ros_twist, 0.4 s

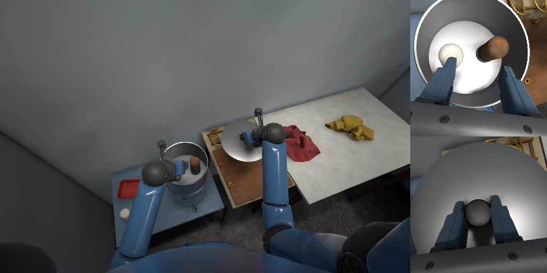R 568 -208 435, 55 15 -82, 27 -96 0, 33. L 447 88 423, 52 -18 -83, -9 -98 15, 58. Base. Camera 101 -3 1120, 57 -3 -82, -5 -100 0

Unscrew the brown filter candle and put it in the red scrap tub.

right_twist: {linear: {x: 0.000, y: 0.000, z: 0.000}, angular: {x: 0.00, y: 0.00, z: 0.00}}
right_gripper: {position: 0.022}
left_twist: {linear: {x: 0.073, y: -0.071, z: -0.061}, angular: {x: 0.28, y: 0.61, z: -0.18}}
left_gripper: {position: 0.058}
cmd_vel: {linear: {x: 0.000, y: 0.000}, angular: {z: 0.000}}
